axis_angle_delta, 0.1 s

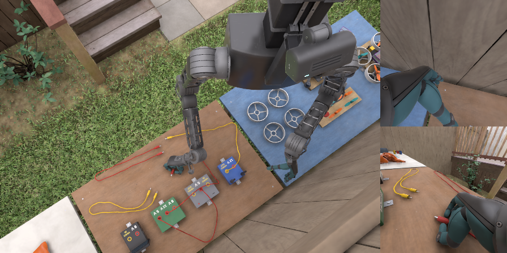R 351 -411 -4, 42 -17 -89, -36 -93 0, 10, tips 18 29 105, 18 65 107, 7 44 74, -10 40 66. L 396 106 173, 25 -58 -78, -44 -78 44, 96, tips 15 12 123, 21 -106 124, 4 -106 125, -13 -107 122. Base. Camera 545 -295 1530, -28 -1 -96, 2 100 -2

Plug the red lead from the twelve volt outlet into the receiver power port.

right position: -0.1 0.0 -0.3; rotation: 0.44 0.89 -0.12 0.2; gripper: 0.8; thumb: 0.0 0.2 0.0; index: 0.1 -0.2 0.0; middle: 0.0 0.0 0.0; ring: 0.0 0.0 -0.1
left position: 0.0 0.0 0.0
